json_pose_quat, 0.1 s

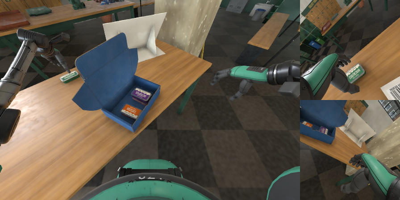R 418 -304 951, 11 8 -99, 81 57 13, 76, tips 15 1 124, 21 92 125, 4 93 126, -13 92 121, -27 94 107. L 651 500 894, 1 0 -100, -77 -63 -1, 80, tips 15 1 124, 21 -94 125, 4 -94 126, -13 -95 122, -28 -96 106. Base. Head 0 46. Camera 142 0 1264, 58 0 -81, 0 -100 0
{"right": {"position": [0.418, -0.304, 0.951], "rotation": [0.031, 0.460, 0.885, 0.059], "gripper": 0.076, "thumb": [0.015, 0.001, 0.124], "index": [0.021, 0.092, 0.125], "middle": [0.004, 0.093, 0.126], "ring": [-0.013, 0.092, 0.121], "little": [-0.027, 0.094, 0.107]}, "left": {"position": [0.651, 0.500, 0.894], "rotation": [0.001, -0.903, 0.429, -0.004], "gripper": 0.080, "thumb": [0.015, 0.001, 0.124], "index": [0.021, -0.094, 0.125], "middle": [0.004, -0.094, 0.126], "ring": [-0.013, -0.095, 0.122], "little": [-0.028, -0.096, 0.106]}, "base": [0.000, 0.000, 0.000], "head": [-0.001, 0.800]}

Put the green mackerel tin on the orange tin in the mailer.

{"right": {"position": [0.419, -0.303, 0.951], "thumb": [0.015, 0.000, 0.124], "little": [-0.027, 0.094, 0.108]}, "left": {"position": [0.660, 0.528, 0.874], "rotation": [0.001, -0.923, 0.385, -0.004], "gripper": 0.085, "thumb": [0.015, 0.003, 0.124], "index": [0.021, -0.096, 0.125], "middle": [0.004, -0.097, 0.125], "ring": [-0.013, -0.097, 0.122], "little": [-0.028, -0.098, 0.105]}}
